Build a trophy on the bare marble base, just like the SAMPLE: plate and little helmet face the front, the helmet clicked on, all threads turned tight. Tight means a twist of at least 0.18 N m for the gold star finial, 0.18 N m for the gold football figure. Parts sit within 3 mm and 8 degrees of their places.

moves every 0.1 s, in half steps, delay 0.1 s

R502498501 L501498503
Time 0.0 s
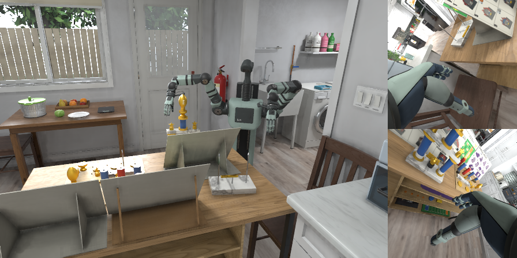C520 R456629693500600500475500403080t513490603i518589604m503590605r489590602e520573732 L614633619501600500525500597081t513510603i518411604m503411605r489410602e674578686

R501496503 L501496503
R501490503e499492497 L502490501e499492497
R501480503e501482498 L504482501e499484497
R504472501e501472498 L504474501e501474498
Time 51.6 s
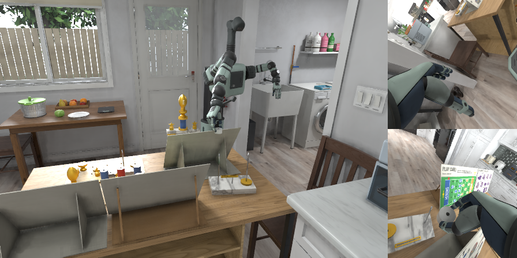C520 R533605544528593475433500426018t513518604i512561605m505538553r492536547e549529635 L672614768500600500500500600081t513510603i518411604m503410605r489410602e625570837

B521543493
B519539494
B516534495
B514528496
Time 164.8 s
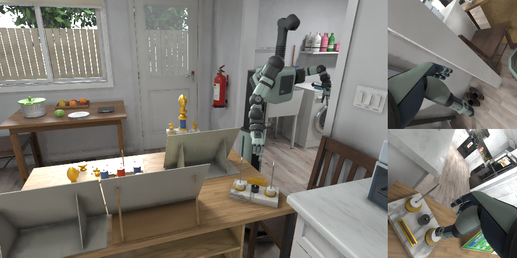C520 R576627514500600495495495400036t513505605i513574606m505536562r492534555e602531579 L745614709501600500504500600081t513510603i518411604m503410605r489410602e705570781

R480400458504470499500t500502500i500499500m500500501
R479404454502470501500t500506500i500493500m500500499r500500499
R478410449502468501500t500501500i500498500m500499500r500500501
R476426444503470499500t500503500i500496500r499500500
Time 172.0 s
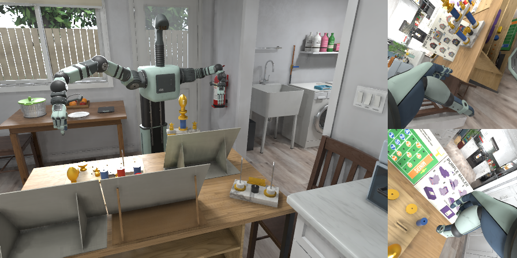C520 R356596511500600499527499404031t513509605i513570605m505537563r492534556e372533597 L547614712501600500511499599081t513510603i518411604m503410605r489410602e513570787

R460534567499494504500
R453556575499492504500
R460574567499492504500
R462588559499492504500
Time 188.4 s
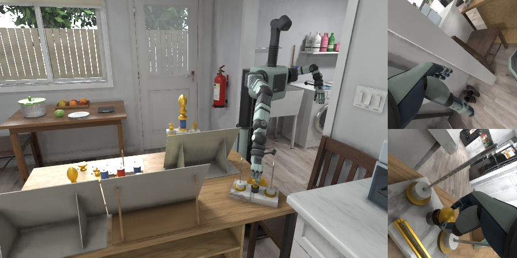C520 R574658508490599501484500401020t512517604i512561605m505538553r491536547e594571588 L739614727500600500504500600081t513510603i518411604m503410605r489410602e699570798

R497510503t500499500
Ri500499500
Rt501497500i500502500
Rt501493499i500507500m500499503r500499503
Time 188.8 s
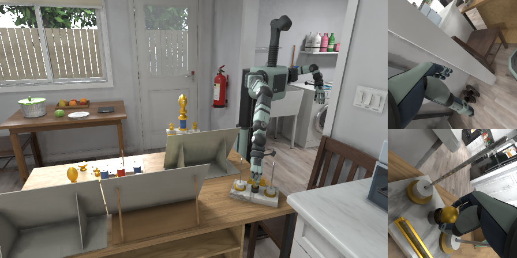C520 R574660508490599502484500401022t512515604i513562605m505538553r491536547e594571588 L738614726501600501504499600081t513510603i518411604m503410605r489410602e699570798

Rt501491500i500510500m500499506r500499504
Rt500494500i500507500m500498506r500500505
Rt500498500m500500506r501499505
R499490502t500501500i500499500m500500504r501499504
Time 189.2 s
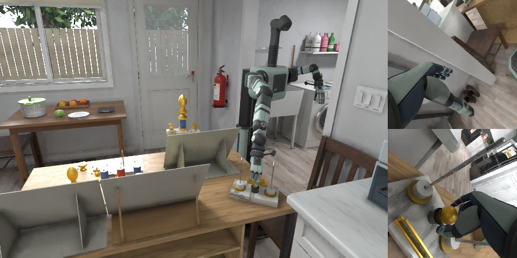C520 R574659508490599502484500401033t513507604i513571605m505536558r491535551e594571588 L738614726501600500504500600081t513510603i518411604m503410605r489410602e699570798

R499458502r500499503
R502434501499504497500t500500501i499500500m500500502
R508440502495512494500i500501500r500500501
R511462504492520491500t500499500i500501500
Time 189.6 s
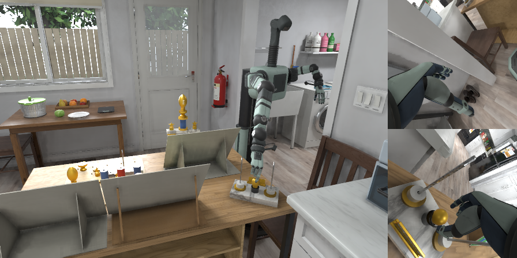C520 R574651508491600501482500402032t513508604i513570605m505536562r491534555e595564588 L738614726501600500504499600081t513510603i518411604m503410605r489410602e699570798

R513484504489528488500
R516498503488532486500e522492503
R516504503488534486500
R515506505488534486500
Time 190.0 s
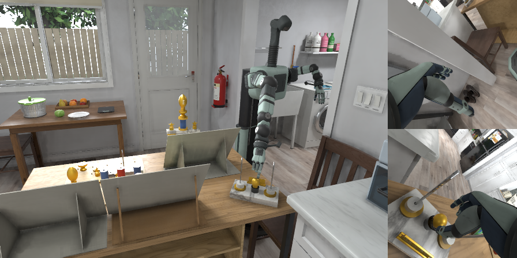C520 R578648508500600495462495408033t513507604i513571605m505536562r492534555e599558589 L738614726501600500504500600081t513510603i518411604m503410605r489410602e699570798

R517504505486532485500
R517504505485532487500
R517504505486534485500
R515506505488534486500
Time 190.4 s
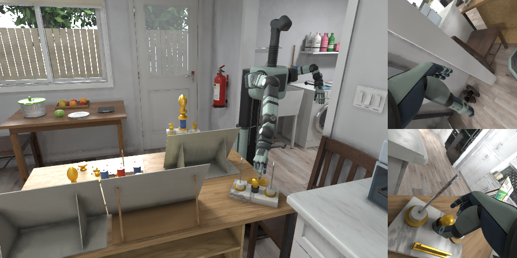C520 R582649508508598484440492420033t513507604i513571605m505536562r492534555e602558589 L738614726501600500504500600081t513510603i518411604m503410605r489410602e699570798

R515506505488532486500
R515508505488532486500
R515510505488532486500
R513510504488534486500
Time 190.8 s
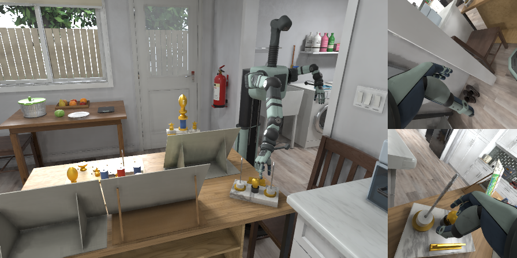C520 R585651509513595473422493438033t513507604i513571605m505536562r492534555e604559589 L739614726501600500504500600081t513510603i518411604m503410605r489410602e699570798

R511512504486534485500
R511512504485532487500
R509514505487532488500
R509514505489530488500
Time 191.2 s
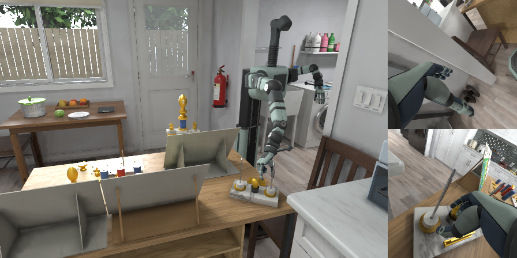C520 R588653509515591460409497459033t513507604i513571605m505536562r492534555e606563589 L739614726501600500504500600081t513510603i518411604m503410605r489410602e699570798

R503508503492518491500
hold
R497498501500500500500
hold
hold
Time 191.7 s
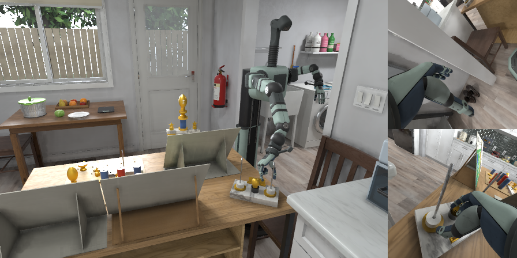C520 R589655509515588455405500469033t513507604i513571605m505536562r492534555e607566589 L739614726501600500504500600081t513510603i518411604m503410605r489410602e699570798

R504512489
R507526477
R510534476
R509532478t500503500i500498500
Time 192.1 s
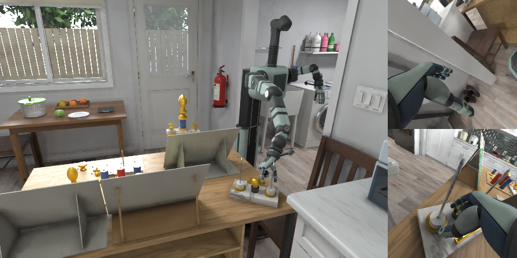C520 R590658506514588455405500469033t513507604i513571605m505536562r492534555e607572590 L739614726501600500504500600081t513510603i518411604m503410605r489410602e699570798

R505530483t500506500i500495500
R503528490i500495500
R501518496t500505500i500495500
Rt500504500i500495500
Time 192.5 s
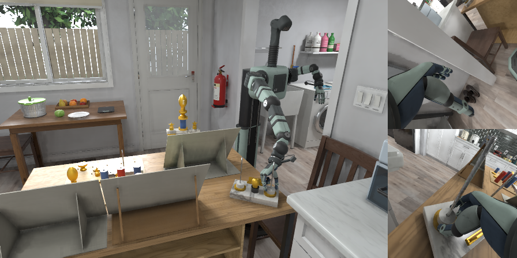C520 R591665503514588456405500469026t513512604i513567605m505536562r492534555e607586593 L739614726501600500504500600081t513510603i518411604m503410605r489410602e699570798

R500500500t500504500i500495500
R499500502t500504500i500495500
R499500502500498500500t500504500i500501500
R499500502t499500500i500499500
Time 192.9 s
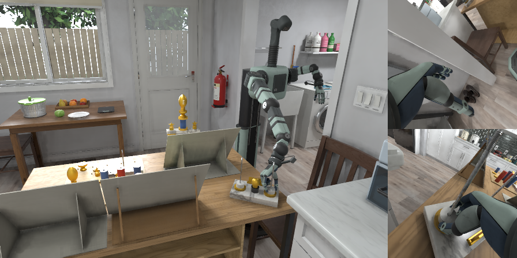C520 R591665502514588455405500469021t513516604i513563605m505536562r492534555e607589594 L739614726501600500504500600081t513510603i518411604m503410605r489410602e699570798

Rt500510499i501488498m500500499r500500499
Rt501520495i502477494m500500497r500500497
Rt503527491i504471490
Rt502522493i503476492m500500497
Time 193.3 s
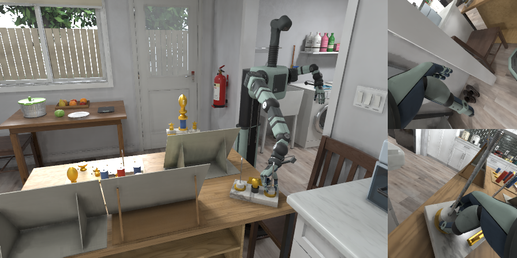C520 R591665502515588455405500469018t513518604i512562605m505536561r492534553e607589594 L739614726501600500504500600081t513510603i518411604m503410605r489410602e699570798

R496498507t501520494i502478493m500500497r500500498
R491498510t500511498i499486497r500500498
R484498516t500510498i501487497m500500497r500500498
R476498528t499514496i502484496r500500498
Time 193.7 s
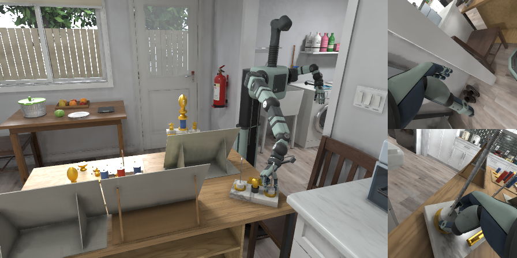C520 R591665503515588455405500468018t515518604i513561605m505536557r492534551e607588593 L739614726501600501504499600081t513510603i518411604m503410605r489410602e699570798

R470498537t498518495i502481495m500500497r500500498
R467496538t497522494i502481494r500501498
R466496533t501520494i502485494m500500498r500501498
R468500530t502517494i502487495m500501498
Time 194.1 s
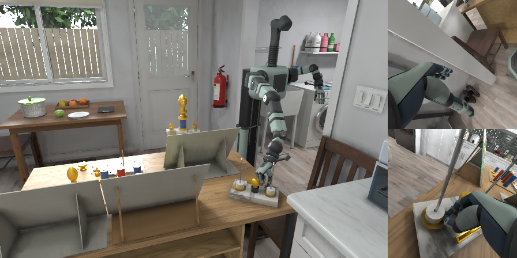C520 R587665509515588455405500468000t513533600i515542600m505536554r492534549e606578590 L739614727501600500504500600081t513510603i518411604m503410605r489410602e699570799

R464500528t502515494r500501499
R469500519t502516494m500501499
Rt503518492i502489494r500501499
Rt504519492i503487493
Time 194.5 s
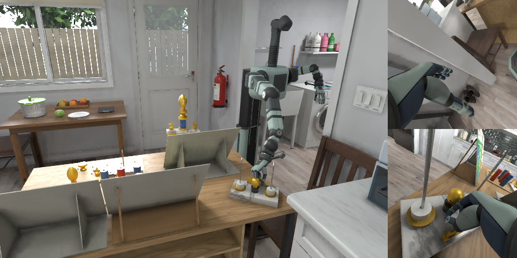C520 R582665513514588455405499468000t512534601i515540601m505537553r492536547e603573589 L739614727500600500504500600081t513510603i518411604m503410605r489410602e699570799

Ri503487494
R500500500t503510496i501495498m500501498r500501498
Rt502502499i500501501
Rt502496502i500507503
